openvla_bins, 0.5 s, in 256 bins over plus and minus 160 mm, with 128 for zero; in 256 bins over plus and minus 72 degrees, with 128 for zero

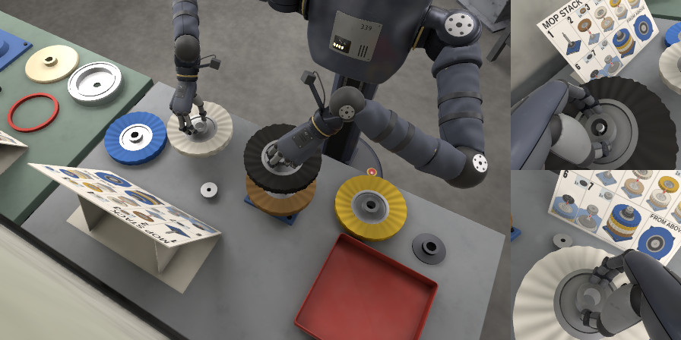R -172 -138 1122, 28 60 75, -47 76 -44, 37, tips 15 21 124, 23 73 125, 5 73 125, -10 42 56, -22 41 52. L 69 -40 928, -14 29 95, 82 -51 28, 37, tips 14 -20 124, 23 -72 125, 5 -72 125, -10 -41 57, -22 -42 52. Base. Camera 994, -3 -51 -86

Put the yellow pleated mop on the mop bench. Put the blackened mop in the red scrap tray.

146 107 64 128 122 118 59 128 128 128 128 128 128 129 128 129 128 129 127 128 128 128 157 150 69 128 122 117 59 128 128 128 128 128 128 128 128 128 127 127 127 128 127 127 128 128 128
